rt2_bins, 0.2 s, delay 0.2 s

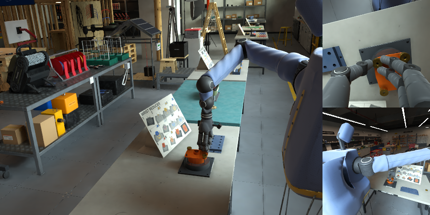R 542 -331 100, 0 1 -100, 25 97 1, 14, tips 0 -20 176, 15 19 178, -15 14 177. Base. Camera 282 1134 871, 31 -89 -33, -95 -31 -5

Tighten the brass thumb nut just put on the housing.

0 127 128 128 128 128 92 255 128 133 125 128 125 126 128 124 126 128 128 128
